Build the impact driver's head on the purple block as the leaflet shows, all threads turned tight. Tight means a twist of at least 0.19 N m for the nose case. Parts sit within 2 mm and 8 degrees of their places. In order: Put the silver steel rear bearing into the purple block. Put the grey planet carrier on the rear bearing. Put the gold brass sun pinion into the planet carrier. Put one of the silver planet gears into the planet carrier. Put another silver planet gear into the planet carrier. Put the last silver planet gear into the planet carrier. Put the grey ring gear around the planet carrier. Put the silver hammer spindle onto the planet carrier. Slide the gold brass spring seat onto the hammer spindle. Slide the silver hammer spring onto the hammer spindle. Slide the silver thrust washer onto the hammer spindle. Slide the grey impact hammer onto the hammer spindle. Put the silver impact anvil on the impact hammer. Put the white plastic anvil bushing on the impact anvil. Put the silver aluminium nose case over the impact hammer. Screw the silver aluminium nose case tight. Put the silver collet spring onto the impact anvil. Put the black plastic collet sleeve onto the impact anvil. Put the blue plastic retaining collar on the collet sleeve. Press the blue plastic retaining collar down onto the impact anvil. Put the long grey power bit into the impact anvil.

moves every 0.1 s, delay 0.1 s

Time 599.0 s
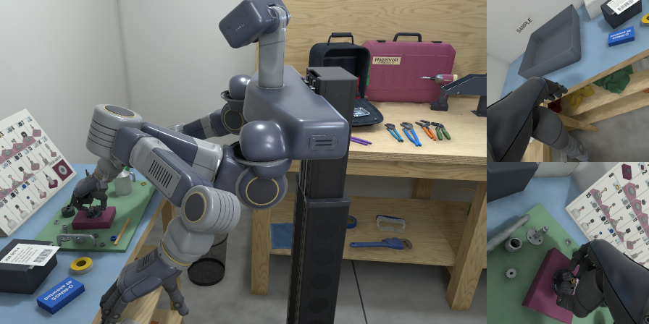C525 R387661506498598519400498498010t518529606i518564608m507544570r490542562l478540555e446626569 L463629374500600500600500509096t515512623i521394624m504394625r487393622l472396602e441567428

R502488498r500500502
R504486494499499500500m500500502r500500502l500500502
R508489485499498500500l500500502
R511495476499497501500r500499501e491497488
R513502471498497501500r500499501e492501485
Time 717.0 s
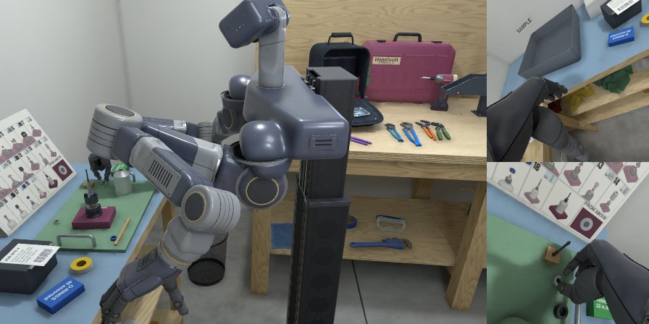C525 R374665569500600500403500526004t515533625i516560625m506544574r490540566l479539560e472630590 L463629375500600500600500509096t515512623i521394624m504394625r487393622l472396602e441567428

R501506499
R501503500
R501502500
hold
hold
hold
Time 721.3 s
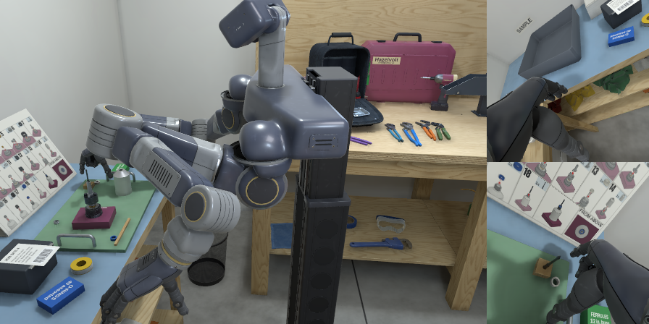C525 R368662571500600500403500526072t515488623i515605624m506544574r490540566l479539559e467627589 L463629375500600500600500509096t515512623i521394624m504394625r487393622l472396602e441567428

R501496500499500500500t500515500i499484497
R501496499499501500500t500511495i500488490e499496502
R501496499498502501500t500509489i501488484
R502496499496502501500t501511484i502489487
R502498499494502501500t501510486i502490492
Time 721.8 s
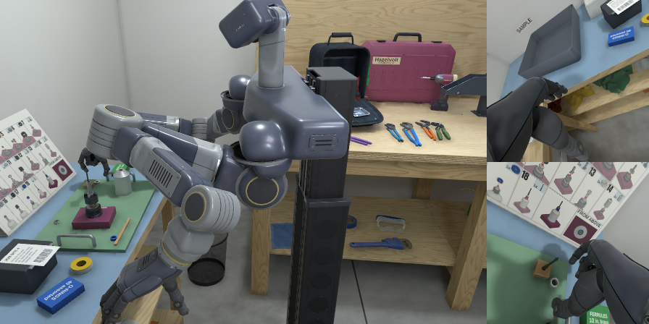C525 R368660571499600498404500527040t515507620i515582615m506544574r490540566l479539559e467626590 L463629375500600500600500509096t515512623i521394624m504394625r487393622l472396602e441567428

R502499499494503502500t501512492i501490499
R501501499494503502500t500511497i500495500
R501503498495502502500t500505499i500495500
R502504499496502501500
R502504500497502501500t500499500
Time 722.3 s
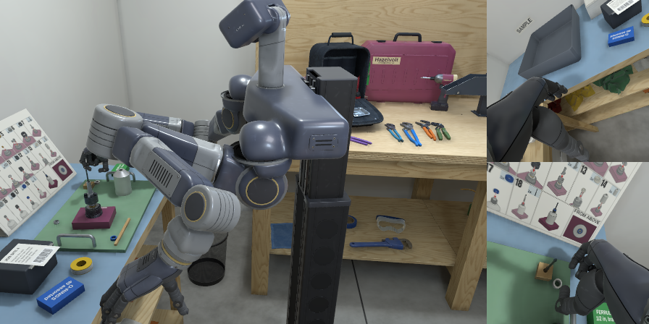C525 R368661571496599487405500532018t516524607i517569608m506544574r490540566l479539559e469629589 L463629375500600500600500509096t515512623i521394624m504394625r487393622l472396602e441567428

R501504500t501500500
R501504499499501501500t501503500
R501504499t500500499i500499500
R501503499499500500500t500503499i501496498m500500498r500501499l500500499
R501502500t500501500i500499500m499500500r499500500l501500500
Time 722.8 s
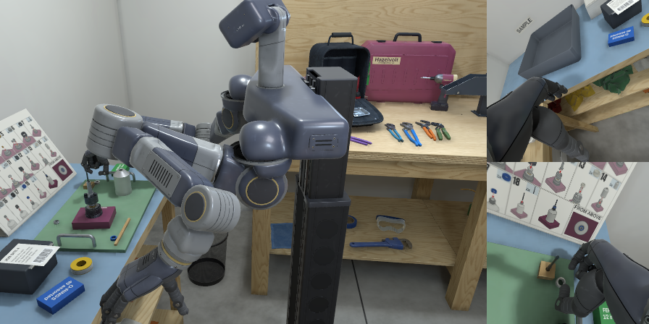C525 R368663570494599484406500534016t517524606i517567608m506544574r490540566l479539559e470632588 L463629375500600500600500509096t515512623i521394624m504394625r487393622l472396602e441567428

R501502500t500504500i500497499m500500499r500500499l500500499
Rt500501501i499503501m500500501r500500501l500500501
hold
R501499499
hold
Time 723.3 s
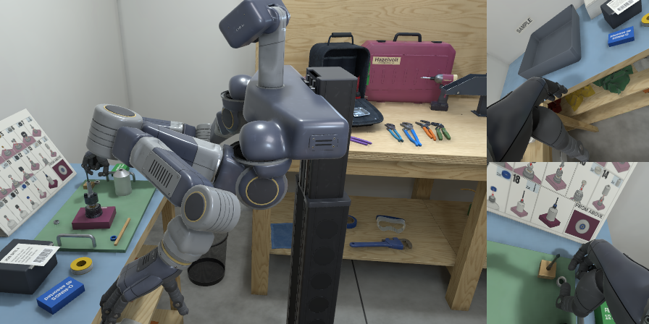C525 R368665570495598483406501534013t517527606i517567608m506544574r490540566l478539560e471632588 L463629375500600500600500509096t515512623i521394624m504394625r487393622l472396602e441567428

R501500499
R501504500
R501509501
R501512501
R501512500501500500500
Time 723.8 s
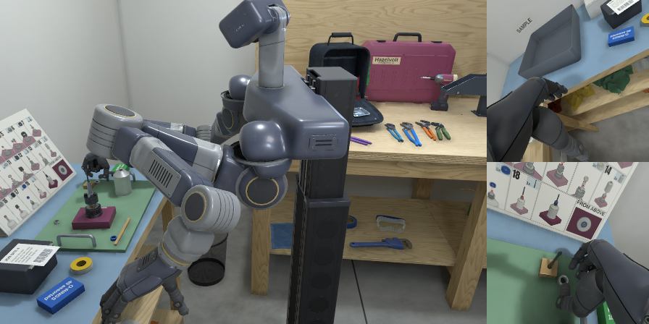C525 R368668571495598483406501534014t517527607i517568608m506544574r490540566l478539560e471633587 L463629375500600500600500509096t515512623i521394624m504394625r487393622l472396602e441567428

R501511500e501502499
R501509499
R501506500
R501504499
hold
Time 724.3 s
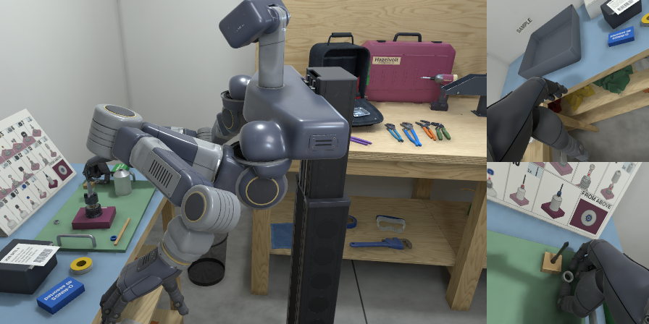C525 R368673571495599484406501534014t517527607i517568608m506544574r490540566l478539560e472635587 L463629375500600500600500509096t515512623i521394624m504394625r487393622l472396602e441567428

hold
Rt501505500i501495500
hold
hold
Rt500502500i500495500
Ri500495500
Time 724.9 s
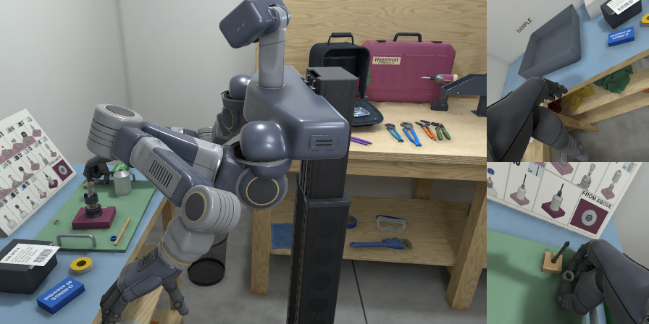C525 R368673571495599484406500534008t518531606i518564608m506544574r490540566l478539560e472635586 L463629374500600500600500509096t515512623i521394624m504394625r487393622l472396602e441567428

Rt500497500i500499500
Rt500500499i501498499m500500498r500500498l501500498
Rt500502498i500498498m500500497r500500497
Rt500504499i500497499m500500497l501500497
Ri500497499m500500497r500500497
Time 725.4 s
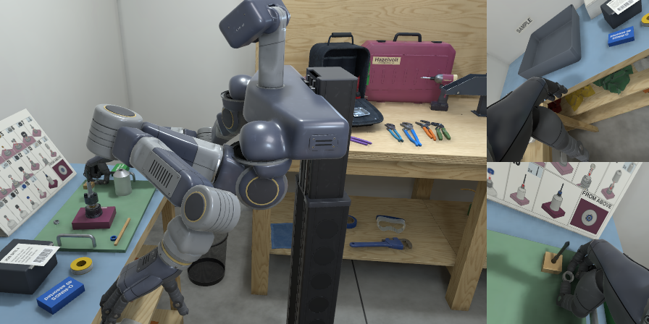C525 R368673571495599484406500534007t518530606i518561607m506544572r490540565l479539558e472635586 L463629375500600500600500509096t515512623i521394624m504394625r487393622l472396602e441567428

R501499500m500500497r500500497l500500497
R501498500t500503499i501496499m500500497r500500497
R501495500m500500497r500500497l500500498
R501491500t500501500i500497500r500501498l500501498
R501485500i500497499l500501499
